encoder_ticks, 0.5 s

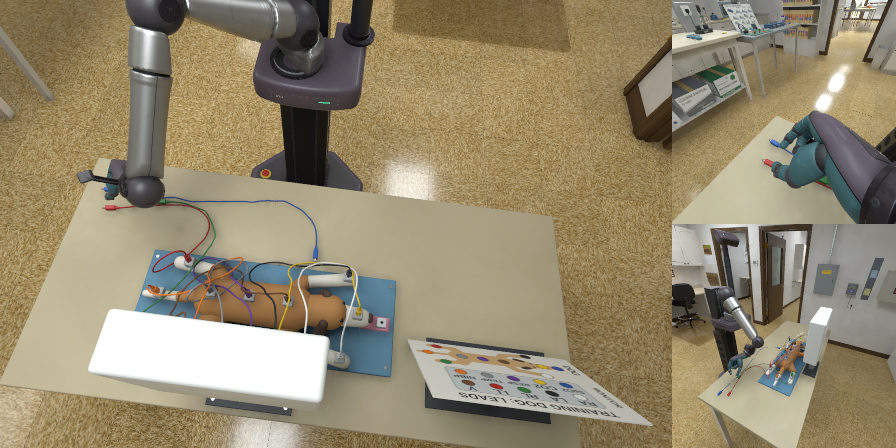R joints 45 59 25 83 103 -78 12, 447 -413 143, 17 -59 -79, -96 -29 0, 12, tips 15 28 124, 15 66 125, 6 44 74, -10 40 66, -21 39 60. Torso joints 756. Base. Camera 920 159 1079, -44 0 -90, -12 99 5
2560,2724,2332,2996,3222,1164,2187,12,15,28,124,15,66,125,6,44,74,-10,40,66,-21,39,60,756,0,0,2048

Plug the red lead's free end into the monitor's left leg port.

2562,2881,2284,2887,3195,1206,2232,12,15,27,124,15,66,125,6,44,74,-10,41,65,-21,39,60,756,0,0,2048
